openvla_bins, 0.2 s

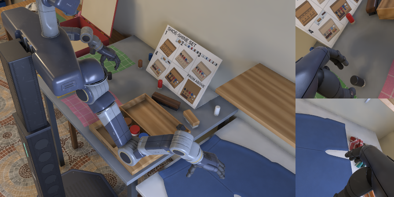R 211 278 1304, -4 74 67, 98 -10 16, 96, tips 15 -12 123, 21 106 124, 4 106 125, -13 107 122, -28 104 102. L -214 -175 1952, -4 75 67, -99 6 -13, 52, tips 15 -14 124, 24 -80 126, 6 -80 125, -10 -40 66, -21 -39 59. Base. Camera 1290, 4 -74 -67

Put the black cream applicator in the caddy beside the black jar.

128 128 128 128 128 128 255 128 128 128 128 128 128 128 128 128 128 128 128 128 128 128 128 132 131 128 128 128 137 128 128 128 128 128 128 128 128 128 128 128 128 128 128 128 128 128 128
